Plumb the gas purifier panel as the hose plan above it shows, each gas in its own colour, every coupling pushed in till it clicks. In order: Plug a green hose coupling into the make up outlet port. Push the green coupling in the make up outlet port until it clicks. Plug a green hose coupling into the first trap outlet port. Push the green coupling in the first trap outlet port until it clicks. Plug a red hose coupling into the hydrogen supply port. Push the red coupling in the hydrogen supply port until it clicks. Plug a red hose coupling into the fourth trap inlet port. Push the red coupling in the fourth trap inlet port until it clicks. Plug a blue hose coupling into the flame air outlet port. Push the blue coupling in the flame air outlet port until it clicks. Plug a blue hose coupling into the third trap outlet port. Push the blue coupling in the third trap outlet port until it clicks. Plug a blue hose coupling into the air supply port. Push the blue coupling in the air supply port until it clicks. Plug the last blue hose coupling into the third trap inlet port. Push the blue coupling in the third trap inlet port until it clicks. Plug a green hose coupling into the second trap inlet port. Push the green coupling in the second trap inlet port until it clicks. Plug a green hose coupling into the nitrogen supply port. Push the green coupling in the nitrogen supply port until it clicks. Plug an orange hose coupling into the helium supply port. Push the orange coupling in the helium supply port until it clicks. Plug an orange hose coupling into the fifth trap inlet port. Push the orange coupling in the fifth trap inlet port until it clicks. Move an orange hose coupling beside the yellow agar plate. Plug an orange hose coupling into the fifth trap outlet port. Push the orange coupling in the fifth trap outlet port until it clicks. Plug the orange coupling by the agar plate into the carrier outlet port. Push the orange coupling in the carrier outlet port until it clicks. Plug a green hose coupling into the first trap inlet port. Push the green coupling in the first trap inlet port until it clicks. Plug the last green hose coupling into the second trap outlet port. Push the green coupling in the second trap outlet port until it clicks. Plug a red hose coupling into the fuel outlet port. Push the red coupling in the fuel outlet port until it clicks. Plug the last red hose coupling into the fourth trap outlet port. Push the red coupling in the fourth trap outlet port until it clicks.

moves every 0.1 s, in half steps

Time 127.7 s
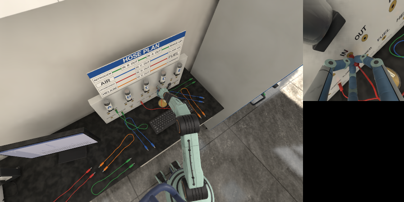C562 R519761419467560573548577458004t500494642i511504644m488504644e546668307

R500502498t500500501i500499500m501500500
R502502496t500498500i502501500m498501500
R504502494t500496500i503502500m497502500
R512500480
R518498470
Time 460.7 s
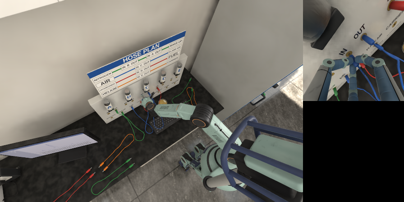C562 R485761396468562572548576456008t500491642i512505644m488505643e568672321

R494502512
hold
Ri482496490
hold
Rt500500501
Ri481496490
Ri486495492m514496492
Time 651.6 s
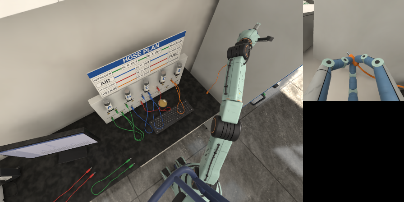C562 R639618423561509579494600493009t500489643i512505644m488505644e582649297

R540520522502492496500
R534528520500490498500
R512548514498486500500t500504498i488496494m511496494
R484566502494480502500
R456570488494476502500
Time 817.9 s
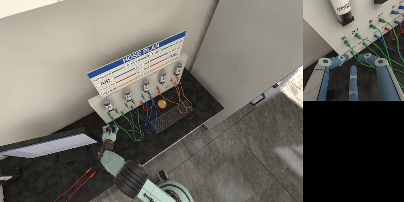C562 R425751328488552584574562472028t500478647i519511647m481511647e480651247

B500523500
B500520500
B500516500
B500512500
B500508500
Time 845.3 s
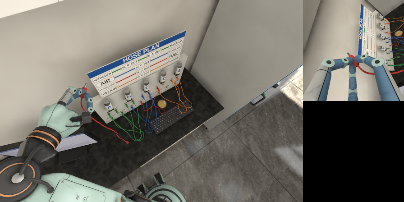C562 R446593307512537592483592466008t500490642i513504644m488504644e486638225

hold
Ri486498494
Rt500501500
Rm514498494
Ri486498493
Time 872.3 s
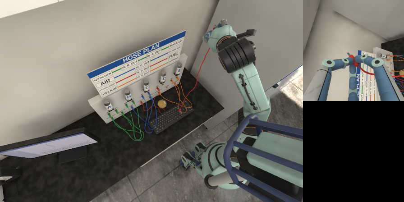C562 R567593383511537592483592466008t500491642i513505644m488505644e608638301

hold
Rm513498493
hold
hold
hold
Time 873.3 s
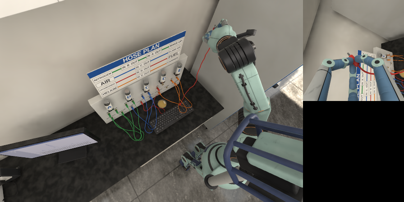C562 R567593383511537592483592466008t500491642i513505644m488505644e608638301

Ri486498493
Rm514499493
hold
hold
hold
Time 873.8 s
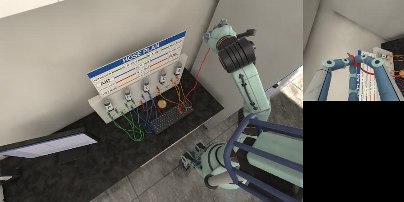C562 R567593383511537592483592466008t500491642i513505644m488505644e608638301

Rt499500500
hold
hold
hold
Ri486499493
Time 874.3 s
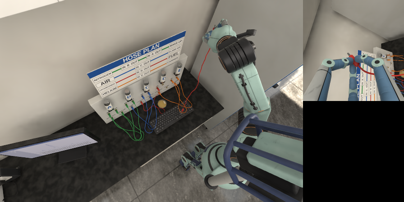C562 R567593383511537592483592466008t500491642i513505644m488505644e608638301

Rm514498493
hold
hold
hold
hold
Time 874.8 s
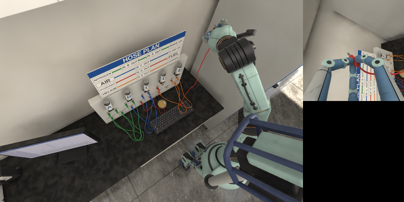C562 R567593383511537592483592466008t500491642i513505644m488505644e608638301

hold
hold
hold
hold
hold
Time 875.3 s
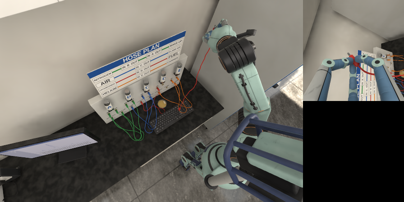C562 R567593383511537592483592466008t500491642i513505644m488505644e608638301

hold
hold
Ri485498493
hold
hold
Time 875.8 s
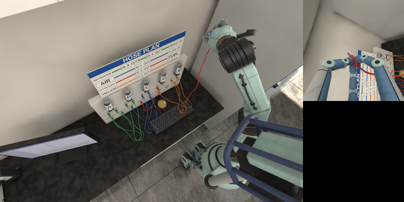C562 R567593383511537592483592466008t500491642i513505644m488505644e608638301

hold
hold
hold
R522500510500506496500
R548500520502512490500
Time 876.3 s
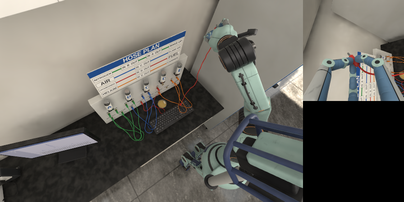C562 R570593384515536592484593466008t500491642i513505644m488505644e608638302

R574500532502518488500t500499500
R592500538502524488500
R596500540502524488500
R596500540500522492500t500502499i488496494m511495494
R598500542500520496500
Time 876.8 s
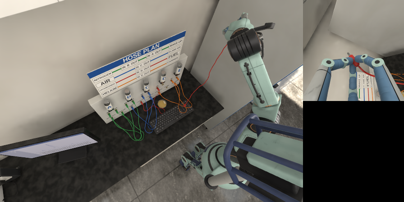C562 R596593395536533587487594470008t500491642i513504644m488504644e618636302

R600500542500518500500
R598504540498518502500m512497494
R598508540498518504500
R596518542496520504500
R594528540496522504500m512498494
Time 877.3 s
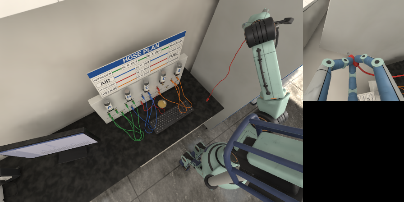C562 R623596406550536579479593471008t500491642i512504644m487504644e623635304

R588540540494526504500
R584552536492528506500
R578564536492530506500
R572572534494530506500
R552582526492528508500
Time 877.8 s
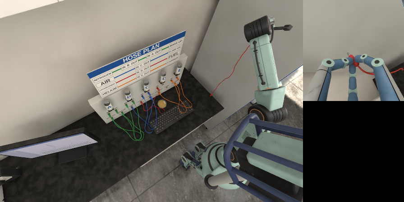C562 R643610414565543563468590472008t500491642i513504644m488504644e625636309

R528594518490524508500
R494596506488518508500
R462590494488514510500
R440582486490510512500
R428576482494506512500
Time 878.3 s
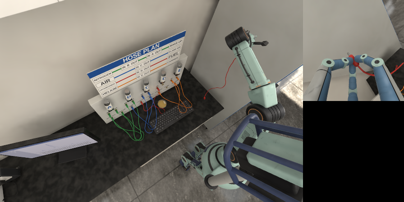C562 R637638414569555547455584470008t500491642i513504644m488504644e624637311

R424572478494504510500m513498494
R424572478494502508500i488498494
R426574480494500506500
R430574480496496506500
R432578480496490504500
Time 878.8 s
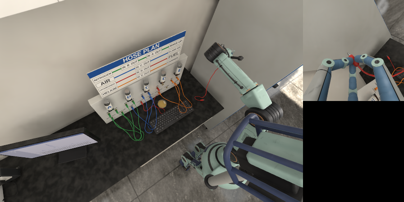C562 R619656409567560545450580467008t500491642i513504644m488504644e621637308

R434580480496486502500
R434584482496482502500
R438584486498478504500m513498494
R442586486498474502500
R444588486498472500500i487498494
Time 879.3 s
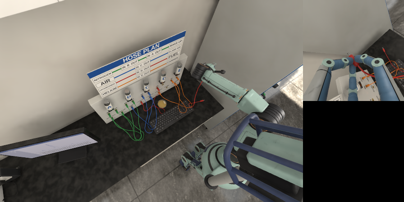C562 R599682404556561557459579456007t500491642i513504644m488504644e621636304

R444590490502468500500
R446590492504468500500
R448592492504468498500
R450592496504466498500
R452594498502464498500
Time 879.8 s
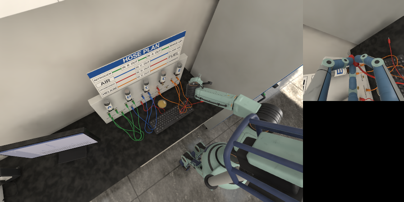C562 R586704403540557572474582449007t500491642i513504644m488504644e620636304

R454596500502464498500m513499494
R456596504502464500500
R458596508500464500500
R460594512498464500500m513498494
R460596516494464502500i487499494
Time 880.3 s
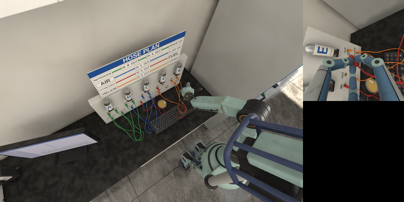C562 R571733405512556582495583444007t500491642i513504644m488505644e612639310

R460594520492464502500t500501500
R462594524492464500500
R464594528492464500500
R464592532490464498500
R464590538492466494500
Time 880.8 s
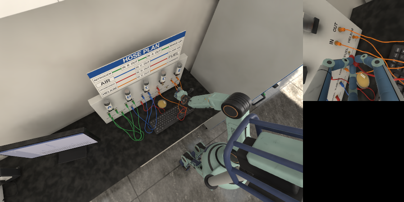C562 R560760412487564576516577438007t500491642i512504644m488505644e603649325

R466588544496468490500
R464584548500466488500
R466576548504468486500
R472562542506472486500
R478548536508476490500
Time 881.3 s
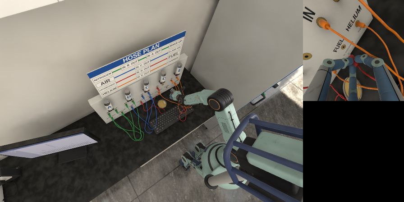C562 R551781423474566571542574447007t500491642i512504644m488505644e595665341

R484530528506482492500t500503499i486495493m513495493
R490518520504490496500
R496508512504494498500
R498504506t500503499
Rm514495493
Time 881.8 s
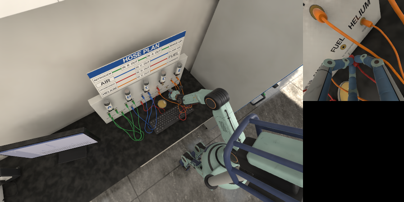C562 R549785427471564571548574453006t500492642i512504644m488504644e594671345

hold
Rt500504498i486495493
hold
hold
R498500500 B500499500
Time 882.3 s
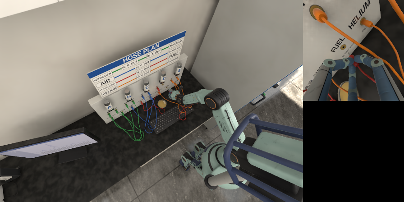C562 R549785427471564571548574453005t500492642i512503644m488503644e593671345

R494500498 B500497500
R492500496 B500495500
R490500492 B500493500
R484500490i486496493 B500491500
R480500488 B500489500
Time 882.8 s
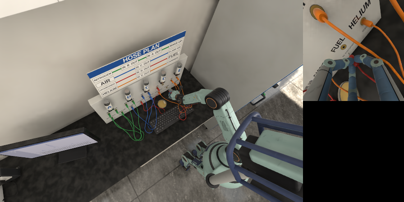C562 R549785427471564571548574453005t500493642i512503644m488503644e595671346

R478500486 B500487500
R478500486m514496494 B500486500
R474500484 B499485500
R474500484m515496493 B499485500
R474500484i485496493 B500485500
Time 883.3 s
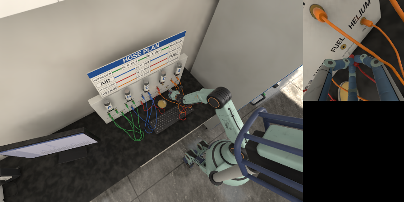C562 R549785426471564571548574453005t500493642i512503644m488503645e598671348

R476500486 B500486500
R476500488t500504499 B500487500
R478500486 B500488500
R482500488i485495492 B500489500
R486500490t500504498i484495492m516495492 B500491500
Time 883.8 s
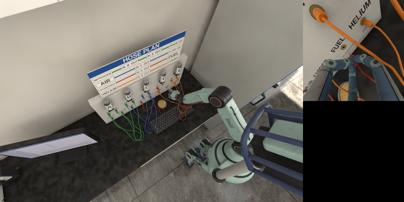C562 R549785427471564571548574453004t500494642i512503645m488503645e600672349

R490500492 B500493500
R492500494 B500496500
Rt500504498
hold
hold
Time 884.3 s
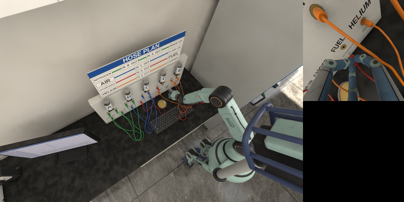C562 R549785427471564571548574453004t500494642i512502645m488503645e601672350

hold
hold
R504516500494508508500
R508532498490518514500t500504498
R510540498488522518500t500504498m516496492
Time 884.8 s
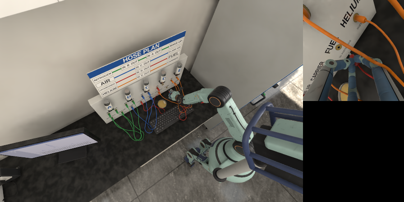C562 R550789426473566570539574445002t500495642i511502645m489502645e600674351

R510540498486522518500
R506530500490516514500
R502514500i484495491
hold
R500500500
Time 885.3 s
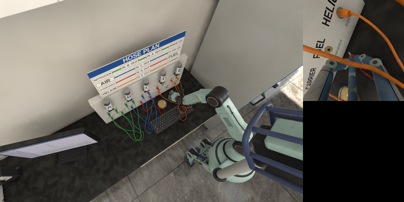C562 R551795426474568569527574438002t500495642i511502645m489502645e599678353

R500508500498502502500
R500518498498504504500
R502518498
R500514500i484495491m516495491
R500508500498500500500t500501499i487497493m512497493
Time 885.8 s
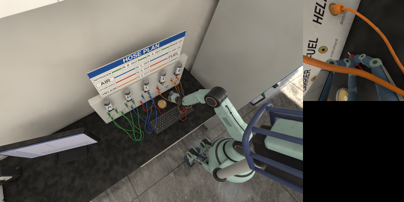C562 R551798426474568569524574437002t500495642i511501645m489501645e598680354

Rt500493502i497502498m503502498
R500502500500500500500t500485504i506507501m494507501
Rt500485504i509509502m491509502
Rt500489503i510510503m490510503
Ri506507502m494507502
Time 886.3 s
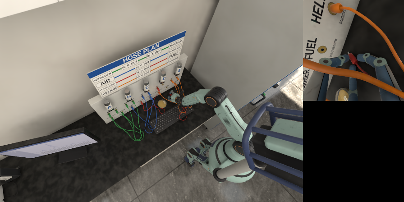C562 R551799426474568568524573436024t500480646i518508646m482508646e598680354

Ri502504501m498504501
hold
R500500500m499504501
R500496500i501504501
R500486500
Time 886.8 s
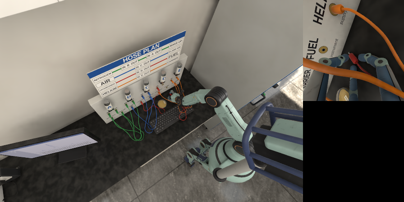C562 R551798426474568568524573436028t500478647i519511647m481511647e598680354

R500474500i501502500m499503500
R510474490i500499500m500499500
R524482476
R530486470
R530488470
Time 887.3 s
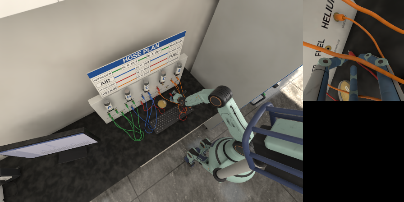C562 R556792421474568568524573437029t500478647i520512647m480512647e601673351

R522494478
R510498488
hold
R500500500
hold
hold
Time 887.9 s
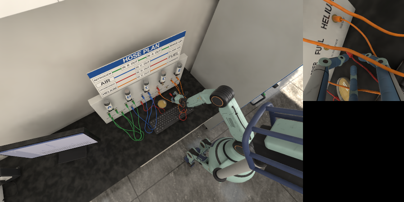C562 R558792419474568568524573436029t500478647i520512647m480512647e602671350

R486506518510496504500
R472512538522492510500
R466516546526490512500
R468516542524492510500
R482518524514494506500
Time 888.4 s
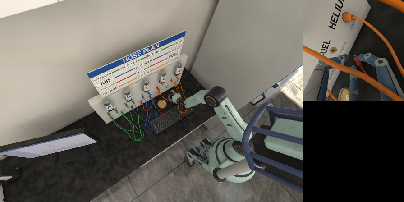C562 R551795428465553577522585452029t500478647i520512647m480512647e599681355

R494520508506498504500
R500518502502500502500
R500516500
R500508500
R500504500m501500500
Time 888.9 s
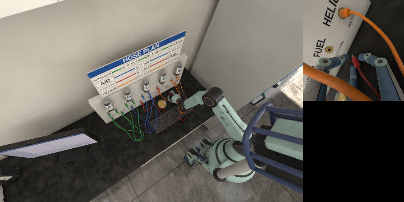C562 R551798429464551578522586453028t500478647i520510647m481510647e597686357

Ri499501500
hold
Rm500502500
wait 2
R504498496i499502500
R506494494t500501500i499501500m501501500
R504494496t500504498i495498498m505498498
Rt500508497i490494496m509494496
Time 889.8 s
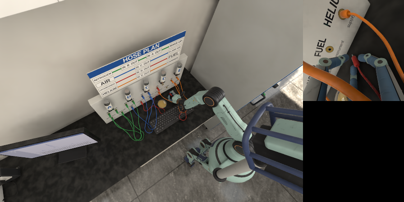C562 R551797428464552578522586453027t500478647i518511647m481511647e598685357

Rt500511495i486492493m514492493
Rt500499501i501500501m499500501
Rt500499500i497499499m503500499
Rt500499500i495499498m505499498
Rt500505497i491496495m509496495
